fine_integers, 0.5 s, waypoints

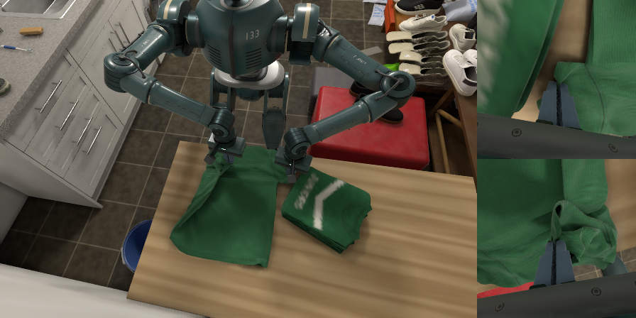R 403 21 913, -1 0 -100, -13 -99 0, 2. L 394 231 849, 1 0 -100, -23 -97 0, 3. Base. Camera 837 200 1738, -46 -16 -87, -19 98 -8
40263,2118,91279,31344,-2054,-91,239,39374,23119,84892,-31188,3580,-94,315,0,0,0

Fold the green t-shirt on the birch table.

40337,4128,87201,31290,-3318,-48,0,39365,23138,84895,-31188,3595,-95,263,-9,-5,0
